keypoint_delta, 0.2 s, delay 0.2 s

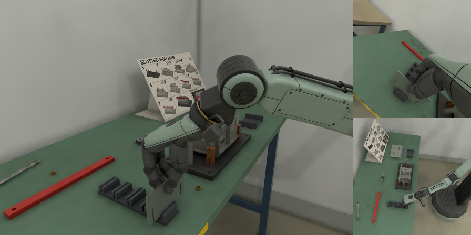R -30 306 447, -5 100 2, -91 -5 41, 0, tips 20 48 148, 26 66 150, 5 63 149, -16 60 145. Base. Camera 390, -1 33 94, 100 2 0

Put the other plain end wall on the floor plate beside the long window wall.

R524439551498500500503500508t502522491i500486495m501493496r500497498 B500500500
